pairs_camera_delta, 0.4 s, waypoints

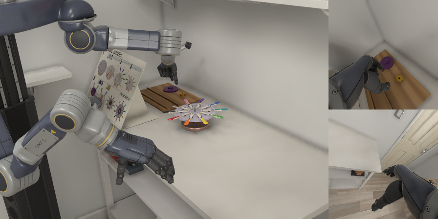R -47 155 862, 15 86 49, 99 -16 -2, 96, tips 15 -12 123, 21 106 124, 4 106 125, -13 107 122, -28 104 102. L 47 -142 1787, 27 84 47, 34 37 -86, 23, tips 15 -20 125, 15 -73 125, 7 -44 74, -9 -40 66, -21 -39 60. Base. Camera 1496, -7 -91 -41

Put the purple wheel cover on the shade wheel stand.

R: position x=+0 y=+0 z=+0 rotation rx=+0.0 ry=+0.0 rz=-0.1 | L: position x=-10 y=+2 z=+24 rotation rx=+4.9 ry=-3.7 rz=-14.8 grip=-1 thumb thumb_x=+0 thumb_y=+0 thumb_z=+0 index index_x=+0 index_y=+0 index_z=+0 middle middle_x=+0 middle_y=+0 middle_z=+0 ring ring_x=+0 ring_y=+0 ring_z=+0 little little_x=+0 little_y=+0 little_z=+0 | base forward=+0 left=+0 turn_left=+0.0
